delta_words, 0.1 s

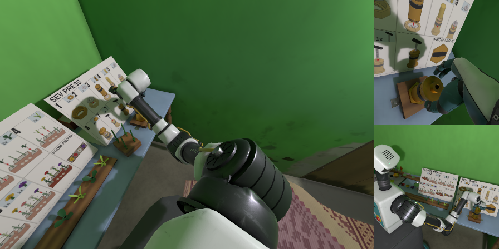R -233 498 565, 1 100 0, -49 1 87, 63, tips 15 8 124, 24 86 126, 6 86 125, -10 40 64, -21 39 58. Base. Head -56 47. Camera 624, 5 75 66, 100 -7 0

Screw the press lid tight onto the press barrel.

R left 1 tipnear 1 ccw 30t500500500i500501500m500500500r500500501l500500501 B500500500
